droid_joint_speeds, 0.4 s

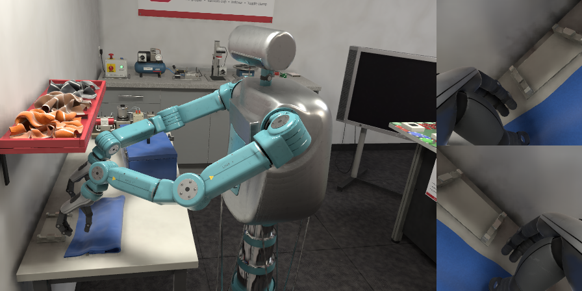R joints 66 15 -70 57 38 -60 46, 636 -126 58, -7 0 -100, 100 0 -7, 35, tips 15 21 124, 21 72 126, 4 71 125. L joints 57 2 -46 54 17 -67 37, 630 75 57, -7 1 -100, -100 1 7, 35, tips 15 -22 124, 21 -72 125, 4 -72 125. Torso joints 388. Base. Camera 441 1133 768, -21 -91 -37, -98 20 6

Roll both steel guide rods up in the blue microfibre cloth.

[0.02, 0.16, -0.11, 0.34, 0.01, -0.08, 0.17, 0.39, 0.000, -0.035, 0.000, 0.000, 0.035, 0.000, 0.000, 0.036, 0.000, -0.09, 0.11, -0.03, 0.34, 0.00, -0.11, 0.05, 0.38, -0.001, 0.036, 0.001, 0.000, -0.038, 0.000, 0.000, -0.035, 0.001, -0.002, 0.000, 0.000, 0.000]
